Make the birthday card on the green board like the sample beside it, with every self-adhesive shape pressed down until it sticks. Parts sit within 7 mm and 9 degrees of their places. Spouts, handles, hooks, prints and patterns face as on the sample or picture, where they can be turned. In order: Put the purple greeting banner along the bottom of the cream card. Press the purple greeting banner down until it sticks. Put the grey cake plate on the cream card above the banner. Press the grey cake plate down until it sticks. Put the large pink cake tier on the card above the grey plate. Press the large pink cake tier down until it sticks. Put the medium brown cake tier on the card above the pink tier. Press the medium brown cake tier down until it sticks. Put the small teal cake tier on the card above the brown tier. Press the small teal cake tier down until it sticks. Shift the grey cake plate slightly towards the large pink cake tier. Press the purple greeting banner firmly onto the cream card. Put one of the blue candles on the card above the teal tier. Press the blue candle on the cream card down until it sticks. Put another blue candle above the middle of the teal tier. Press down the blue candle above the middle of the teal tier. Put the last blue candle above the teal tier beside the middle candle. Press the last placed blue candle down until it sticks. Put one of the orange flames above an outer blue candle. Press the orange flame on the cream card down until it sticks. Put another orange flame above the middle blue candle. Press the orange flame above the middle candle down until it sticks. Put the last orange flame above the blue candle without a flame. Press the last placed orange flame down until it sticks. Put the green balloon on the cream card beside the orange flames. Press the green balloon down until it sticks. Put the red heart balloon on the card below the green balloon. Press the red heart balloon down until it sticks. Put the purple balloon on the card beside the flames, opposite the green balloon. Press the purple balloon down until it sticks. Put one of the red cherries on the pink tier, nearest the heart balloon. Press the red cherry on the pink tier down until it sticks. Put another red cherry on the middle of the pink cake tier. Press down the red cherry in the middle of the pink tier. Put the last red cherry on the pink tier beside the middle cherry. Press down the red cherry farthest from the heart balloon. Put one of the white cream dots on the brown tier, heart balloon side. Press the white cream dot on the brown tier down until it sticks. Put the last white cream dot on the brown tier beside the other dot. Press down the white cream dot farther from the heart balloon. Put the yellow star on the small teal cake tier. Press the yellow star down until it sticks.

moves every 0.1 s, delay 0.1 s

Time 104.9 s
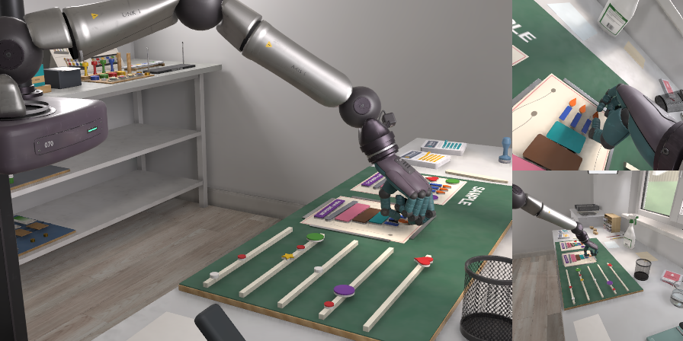C516 R565611541489599506587512451006t517531606i518560608m506543570r490540562l479540556e470509562

hold
hold
hold
hold
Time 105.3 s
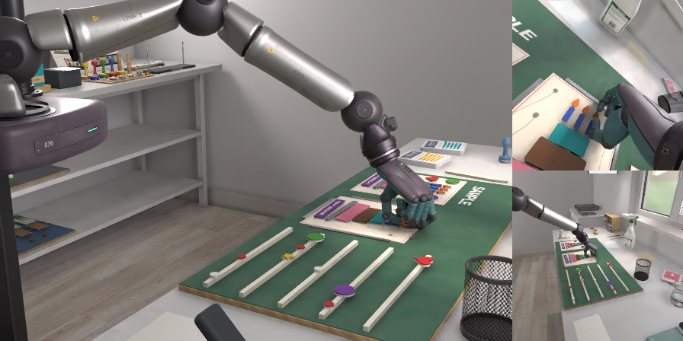C516 R565613541489599506586513451006t517531606i518560608m506543570r490540562l479540556e471511562

Rt500500499i500499500
R499497499t500501500i500499500
R499495499t500498500i500502500
R498492500501499501500t500495500i500505500
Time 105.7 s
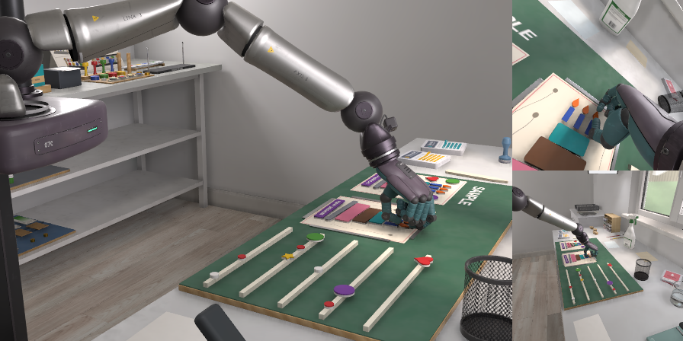C516 R565612541489599506586513451006t517530606i518560608m506543570r490540562l479540556e471511562

R488491506501499502500t499492500i499510499m500500501r500500501l500500501
R478493512501500502500t500495500m500500502r500500502l500500502
R478498512t500498500i499505500m500500503
R485505508m500500503r500500502l500500502
